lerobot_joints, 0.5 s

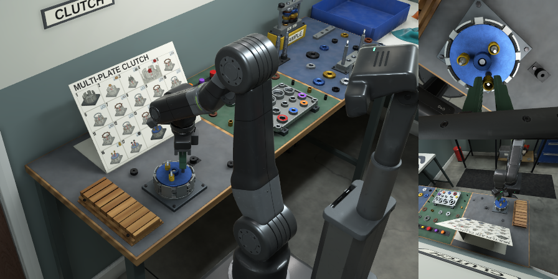R joints 1 20 105 0 55 -47, 424 -72 964, 0 0 -100, 72 -70 0, 16. Torso joints 434. Base. Camera -395 713 1945, 53 -58 -62, -73 -69 2
{"j1.pos": 1.1, "j2.pos": 19.7, "j3.pos": 105.4, "j4.pos": 0.0, "j5.pos": 54.7, "j6.pos": -46.8, "grip.pos": 14, "t1.pos": 434.2, "forward.pos": 0.0, "left.pos": 0.0, "turn_left.pos": 0.0}

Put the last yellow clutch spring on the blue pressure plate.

{"j1.pos": 1.2, "j2.pos": 21.6, "j3.pos": 106.6, "j4.pos": 0.1, "j5.pos": 51.6, "j6.pos": -46.9, "grip.pos": 28, "t1.pos": 434.2, "forward.pos": 0.0, "left.pos": -0.1, "turn_left.pos": 0.0}
